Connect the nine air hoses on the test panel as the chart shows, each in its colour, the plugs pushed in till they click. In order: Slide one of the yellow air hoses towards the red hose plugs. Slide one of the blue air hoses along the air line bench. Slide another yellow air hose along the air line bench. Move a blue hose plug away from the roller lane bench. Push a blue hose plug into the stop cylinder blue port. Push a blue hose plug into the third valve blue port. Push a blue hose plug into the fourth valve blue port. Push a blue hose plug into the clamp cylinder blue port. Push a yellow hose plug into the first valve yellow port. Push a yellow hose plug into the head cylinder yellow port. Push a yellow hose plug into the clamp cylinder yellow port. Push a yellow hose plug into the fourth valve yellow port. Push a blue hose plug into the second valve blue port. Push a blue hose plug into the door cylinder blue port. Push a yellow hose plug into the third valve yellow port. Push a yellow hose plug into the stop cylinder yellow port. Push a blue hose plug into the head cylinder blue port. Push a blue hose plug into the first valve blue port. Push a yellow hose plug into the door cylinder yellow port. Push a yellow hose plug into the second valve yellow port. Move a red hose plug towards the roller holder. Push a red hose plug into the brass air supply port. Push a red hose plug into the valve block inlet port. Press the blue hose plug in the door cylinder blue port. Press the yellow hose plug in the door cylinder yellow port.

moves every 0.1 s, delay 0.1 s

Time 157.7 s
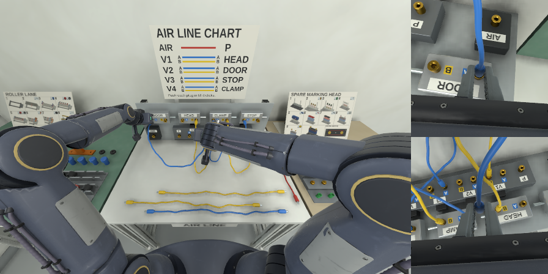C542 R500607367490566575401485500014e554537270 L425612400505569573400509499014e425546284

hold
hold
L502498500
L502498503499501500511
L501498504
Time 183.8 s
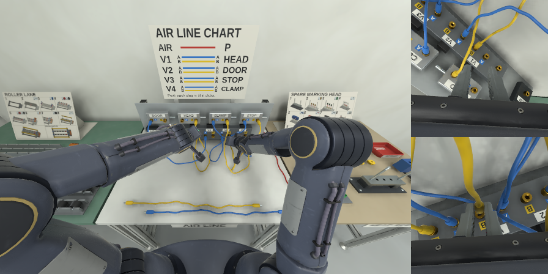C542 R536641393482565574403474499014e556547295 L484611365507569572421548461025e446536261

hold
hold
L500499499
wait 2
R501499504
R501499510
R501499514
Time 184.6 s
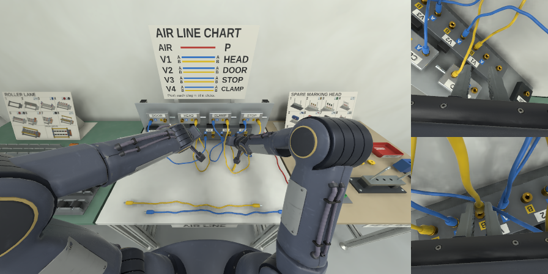C542 R536641394482565574403474499014e556547296 L484611365507569572421548461025e446536261

R500499515
R500499517
R500499519
R500499517
R500499512
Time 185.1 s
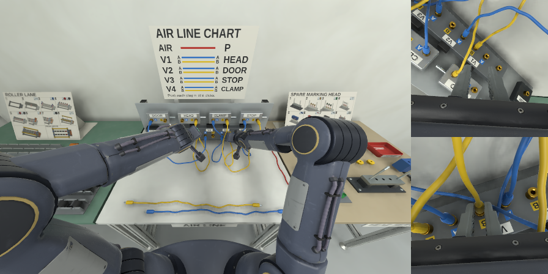C542 R536641400482566573403474499014e560550301 L484610366507569572421548461025e446536262

R500499503
R500499497
R500499495
hold
hold
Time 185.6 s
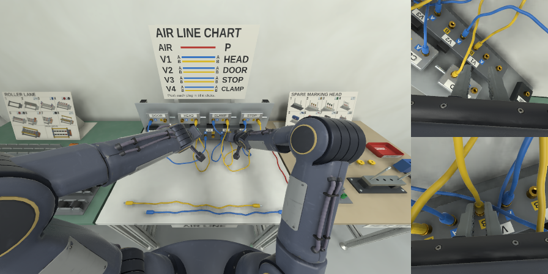C542 R536641400482565574403474499014e559550299 L484611365507569572421548461025e446536261

hold
L499501497499499500500e497501503
L496506494497497499500e495501505
L491512489494493499500e494501505
L486518482490490499500e492501505
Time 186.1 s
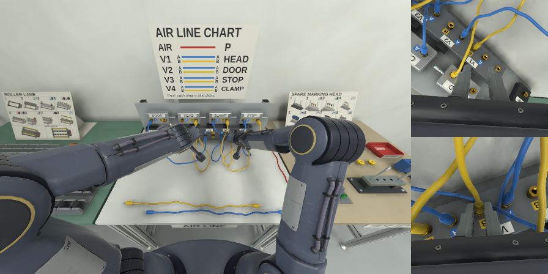C542 R536641400482565574403474499014e558550299 L483612364506570571422547459025e445536261

L481522475487486499500e489502506
L477524469486483499500e487502506
L474524462485480500500e485503505
L471522456484478501500e483503504
L469518452484476503500e483504503
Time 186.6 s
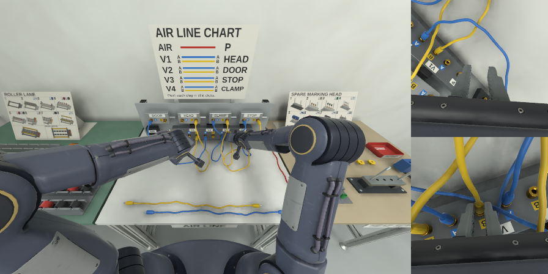C542 R536641399482565574403474499014e559550299 L474623351491584554437537431025e438537263

L467512449485475505500e483503502
L466507447486475507500e483504500
L466501447488476509500e484503498
L467496450490477511500e486504497
L469492454492479512500e488503497
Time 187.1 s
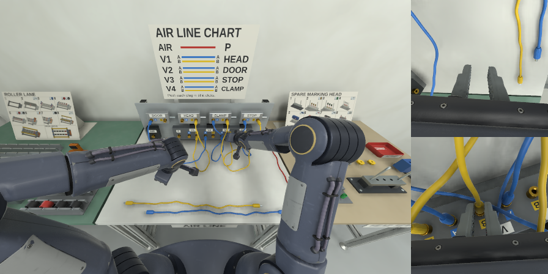C542 R536641400482565574403474499014e559550299 L457629326466591522471512405025e429538263

L472490459494482513500e491502497
L475488464496484512500e493501496
L481488471497487510500e494501497
L485490478498490508500e496501498
L491493486499494506500e498501500
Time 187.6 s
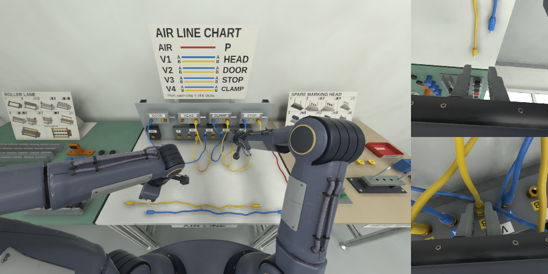C542 R536641400482565574403474499014e559550299 L444624306445584500500501400025e424539259

L495496492
hold
hold
hold
hold
R500499503
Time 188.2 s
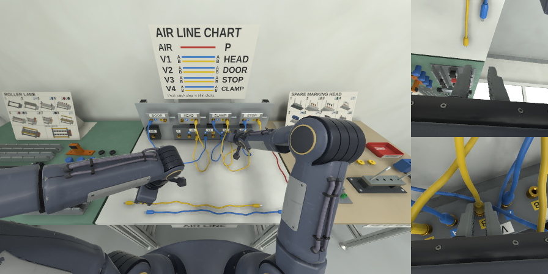C542 R536641400482565574403474499014e559550299 L441622303441581496506500400025e423540259

R499499508
R500499509
hold
R500499506
R500499504502501500511
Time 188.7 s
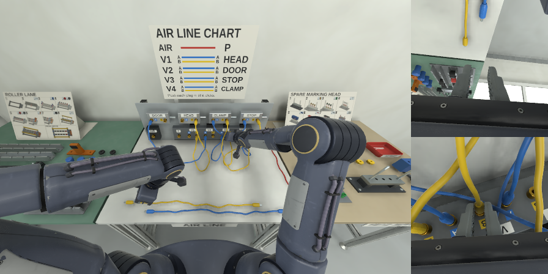C542 R536641401482566573403474499014e561551301 L441622304441581497506500400025e423540260

hold
hold
hold
hold
hold
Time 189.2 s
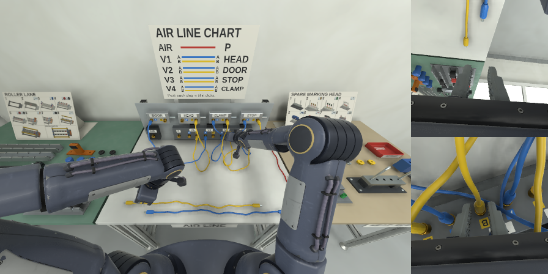C542 R536641401482565574403475499025e559550300 L441622303441581496506500400025e423540259

R499498499 L500501499
R500493493 L500509499
R502486486 L500519499
R505476474 L500535499
R508467463 L500546498500500501500
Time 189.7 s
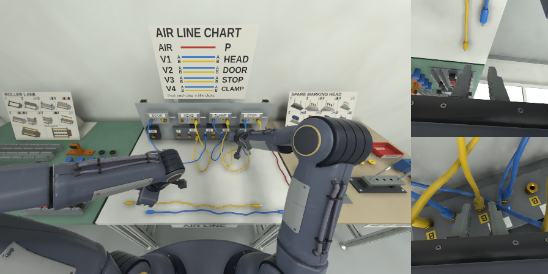C542 R537637397483564575403475499025e559548297 L441627303441580497506500400025e424540261

R510464458499502501500 L501543498
R511465458498505500500 L501532498
R510466459497509500500e505484449 L500518499501500499500
R510469461496513499500e505489453
R513475461496517499500e510494458
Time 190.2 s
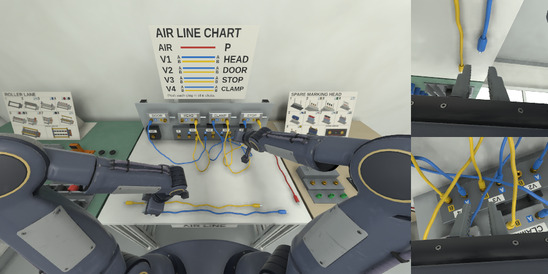C542 R542620377489566574404474508025e565539273 L441644303440580496506500400025e428542277

R517483461495520499500
R521493460495521499500
R523502459495520499500
R524508457495520499500
R524510457495520499500
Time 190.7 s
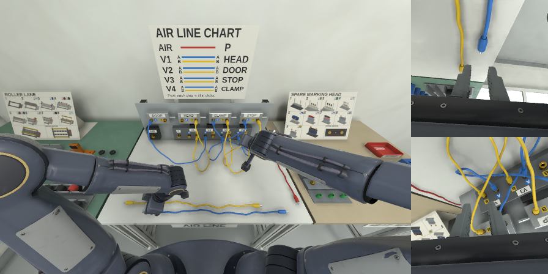C542 R552615358514572568412478542025e574538256 L441644303440580497506500400025e428542277

R525511457495520499500
R525512456495520498500
R524512456495520498500
R524511455495520499500
R524511455495520499500
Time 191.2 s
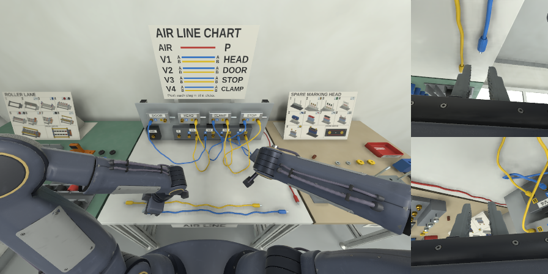C542 R564621336536577553431484571025e585542250 L441644303440580497506500400025e428542277

R524511454495520499500
R524511455495520499500
R524512454495520499500e515510492
R521514457495520499500e509506496
R519518461495521499500e499500500
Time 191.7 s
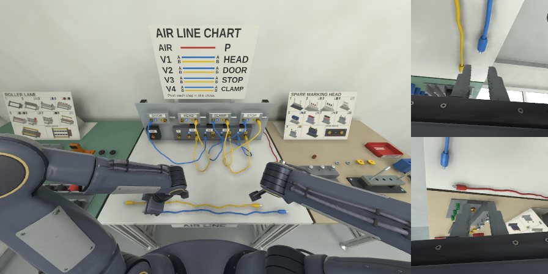C542 R576627314552580531460491591025e594547244 L441644303440580497506500400025e428542277

R513526473494520499500e475486513
R507534482494519499500e454475527
R503532490496516499500e448476533
R501524495498512499500e456484530
R500513498499506500500
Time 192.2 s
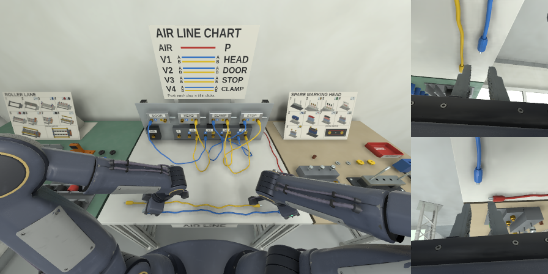C542 R582642303559580506491499600025e580540252 L441644303440580497506500400025e428542277

hold
hold
hold
R498507500500500496500 L501508499500501504500
R497516501500501492500 L502516498500502508500
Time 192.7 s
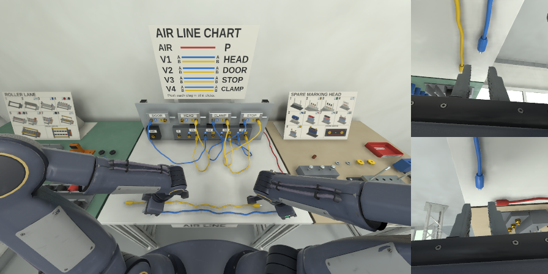C542 R581644303560580504494500600025e574538257 L441644303440580497506500400025e428542277

R498520501500502490500 L502521499499502510500
R499520500501502490500 L502521498499502509500e537510533
R500518499501501492500 L501518498500502508500e551503515
R501515498501501494500 L500514498500501507500e551499504
R501510498500501496500 L500509499501501505500e539500500
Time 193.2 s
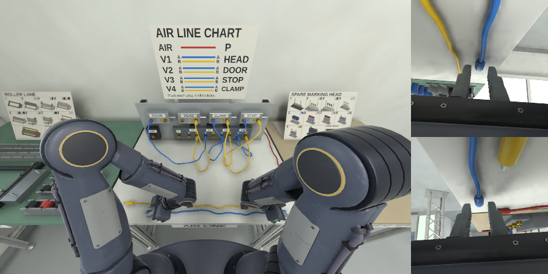C542 R581654304572569502497500600025e546539277 L442655303428569498502500400025e444546293

R500505499500500498500 L500504500e518500500
Le505500499
hold
R500499499500500500475 L500499499500500500475
hold
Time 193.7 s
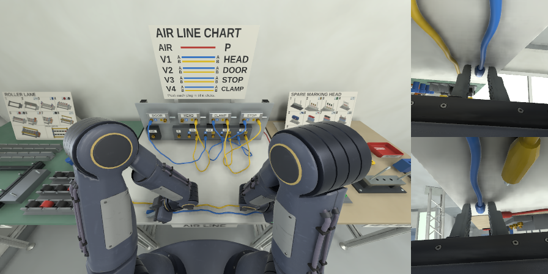C542 R581656303574567502497500600025e539541282 L442656303426567499502500400025e454546293

hold
hold
hold
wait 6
R501500500
hold
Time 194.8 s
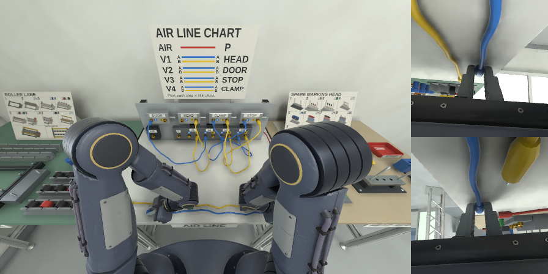C542 R581656303574567502497500600014e539541282 L442656303426567499502500400014e454546293

hold
R499493499500498500500 L501492500500502500500
R498484500501495500500 L502482501500506500500
R496471502501490501500 L504469502500511500500
R493463505501487501500 L506460505501514500500
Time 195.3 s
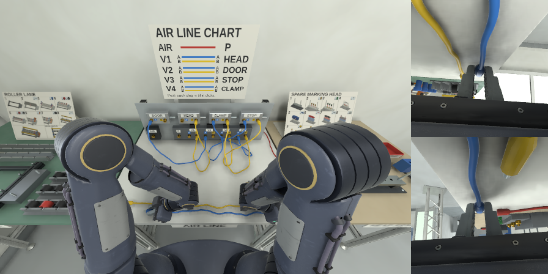C542 R581653304574567505494500600014e543539278 L442653303426567501498500400014e452544289

R490460509501484501500 L509458510501517499500
R486460514502483501500 L510459515501519499500
R485461516502482501500 L510459518501520500500
R484461517501482500500 L510460519501519500500
R483462518501481500500 L511461520501519500500
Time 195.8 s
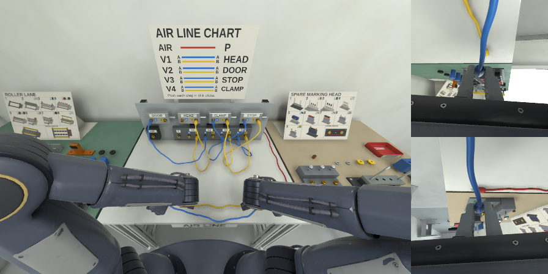C542 R575634310567569526467497594014e575538255 L447632309431568525468502405014e438538269

R481463519502481501500 L512463523501520499500
R478467521502481501500 L512468527501520499500
R475471523502481501500 L512472532501520499500
R471477526502482501500 L512478538502519500500
R468481528502482501500 L512482543502519499500
